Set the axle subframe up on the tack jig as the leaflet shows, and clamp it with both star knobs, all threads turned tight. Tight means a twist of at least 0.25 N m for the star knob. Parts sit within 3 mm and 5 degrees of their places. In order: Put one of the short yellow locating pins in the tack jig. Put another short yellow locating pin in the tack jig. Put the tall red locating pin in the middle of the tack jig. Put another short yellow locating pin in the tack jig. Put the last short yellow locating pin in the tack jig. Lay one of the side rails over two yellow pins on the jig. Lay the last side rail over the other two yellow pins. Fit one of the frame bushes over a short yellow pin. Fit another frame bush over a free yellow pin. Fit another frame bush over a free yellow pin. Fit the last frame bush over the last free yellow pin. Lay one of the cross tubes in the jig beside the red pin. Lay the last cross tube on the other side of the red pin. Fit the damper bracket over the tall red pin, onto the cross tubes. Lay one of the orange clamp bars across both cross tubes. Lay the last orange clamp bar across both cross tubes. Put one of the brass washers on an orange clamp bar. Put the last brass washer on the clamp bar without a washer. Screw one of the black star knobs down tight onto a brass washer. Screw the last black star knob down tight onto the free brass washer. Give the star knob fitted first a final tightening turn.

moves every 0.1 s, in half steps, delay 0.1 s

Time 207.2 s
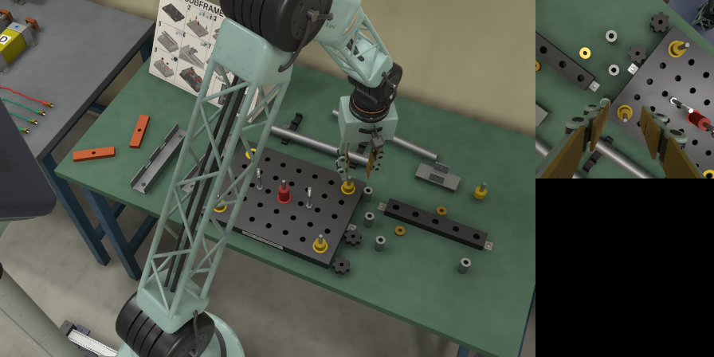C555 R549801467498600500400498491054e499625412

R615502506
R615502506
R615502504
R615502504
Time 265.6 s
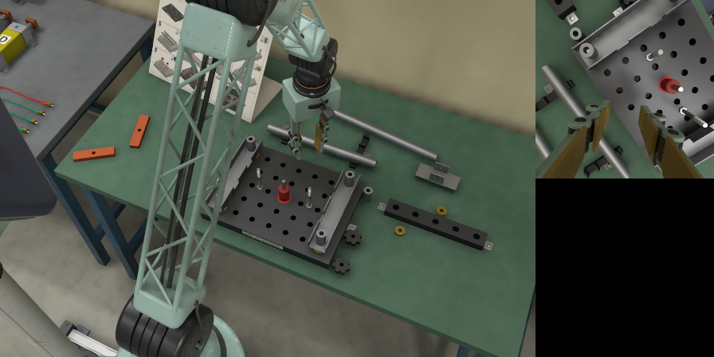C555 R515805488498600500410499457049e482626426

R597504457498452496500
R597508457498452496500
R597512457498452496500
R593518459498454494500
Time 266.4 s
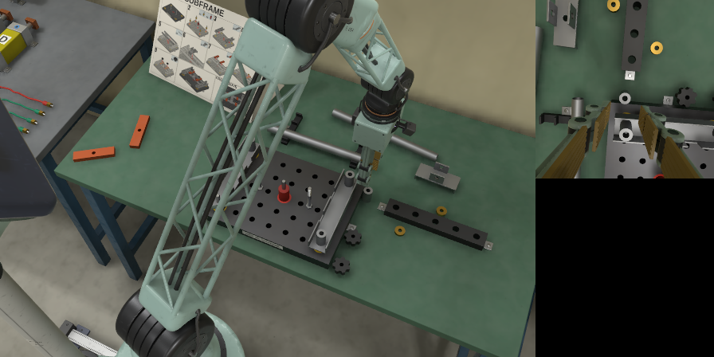C555 R552810472498600501455500411049e505631419

R504506500500498496500
hold
R500502500
R500504500
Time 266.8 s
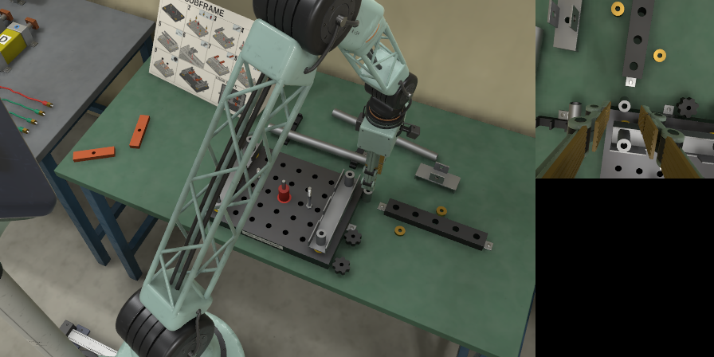C555 R554812471500600500458500409049e507632420

R500516500
R502532500
R502550500
R502558498
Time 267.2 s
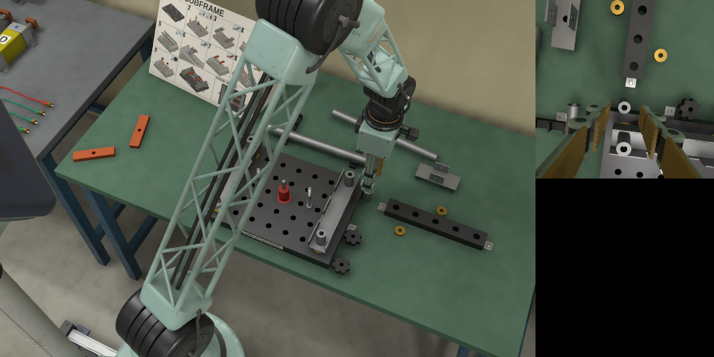C555 R554815471500600500458500409049e508634422

R500552498
R500540500
R498528500500500498500
R500524500
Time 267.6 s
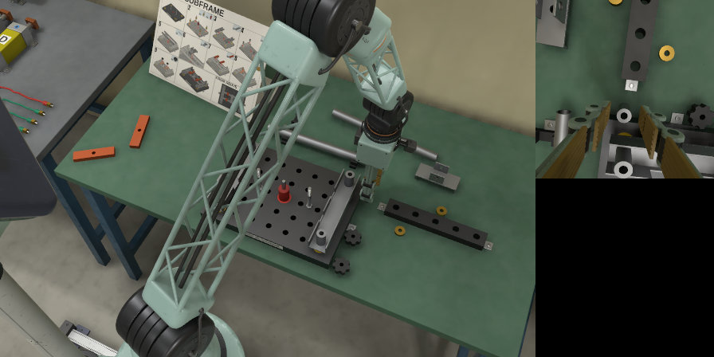C555 R554826471500600500458500409049e513640427

R500514500
hold
hold
R500500500500500500464
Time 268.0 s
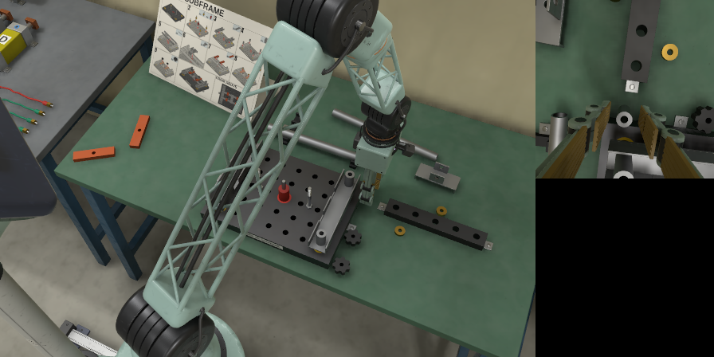C555 R554830471500600500458500409049e515642429

R500500500
hold
hold
hold
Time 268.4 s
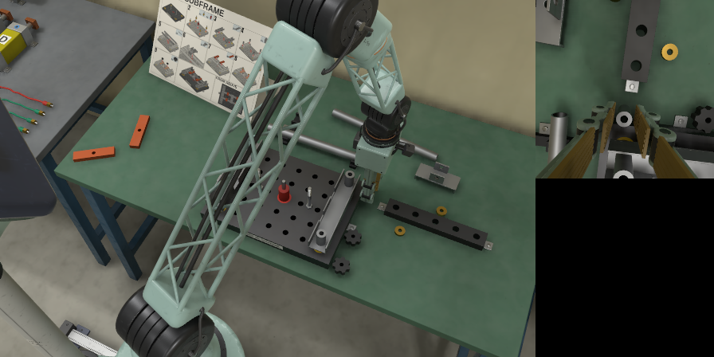C555 R554829471500600500458500409026e515642429

hold
hold
hold
R500480500
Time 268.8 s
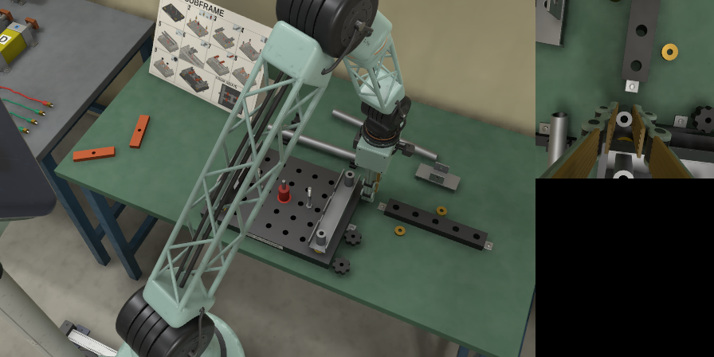C555 R554830471500600500458500409023e515642429

R498456500
R494426498
R490408499
R480398497
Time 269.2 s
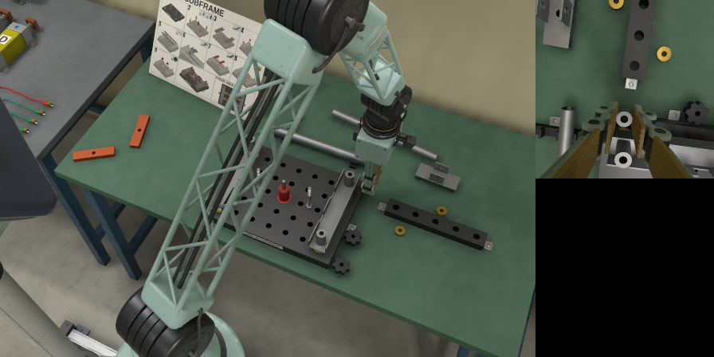C555 R554819471501600500458501409023e510637424

R466400498
R444414496
R423430493
R407450492
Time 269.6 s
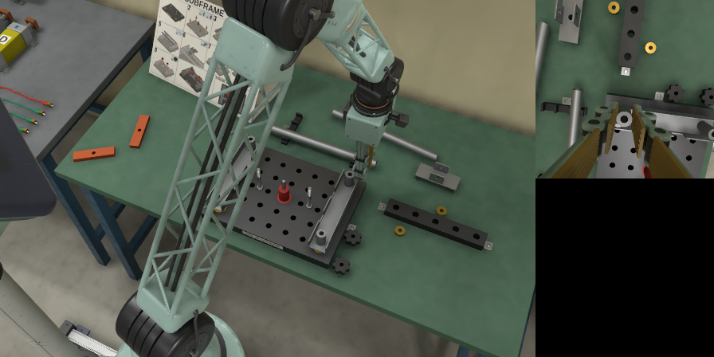C555 R542797470502600500458501409023e492622412

R397468491
R393480491
R393486491
R391492492
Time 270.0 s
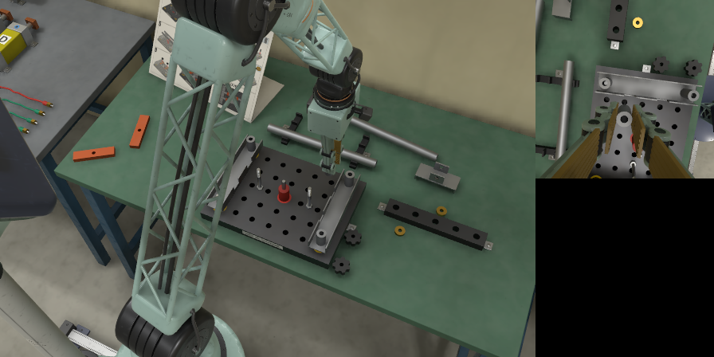C555 R523792468503600500458501409023e481616407

R391496492
R389498492
R389498492
R389500490
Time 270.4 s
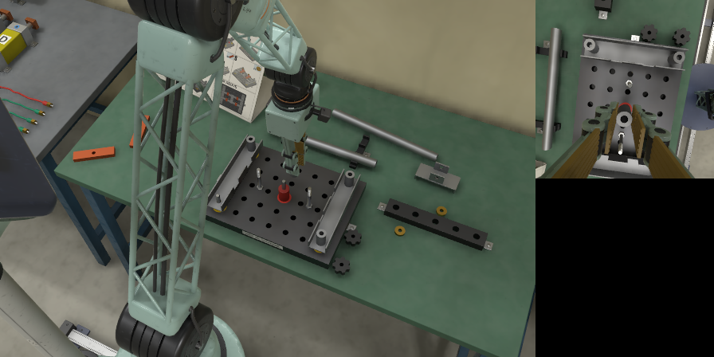C555 R500791466503600500458501409023e468612404

R391502490
R391506490
R391510490
R391516490
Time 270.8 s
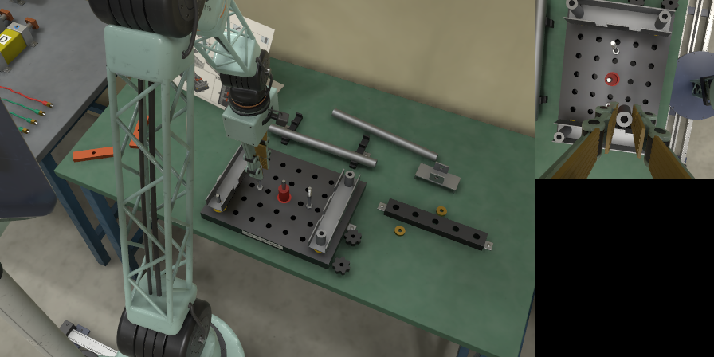C555 R474792464503600500458501409023e454609402

R395526491
R407542492
R423552493
R452552495
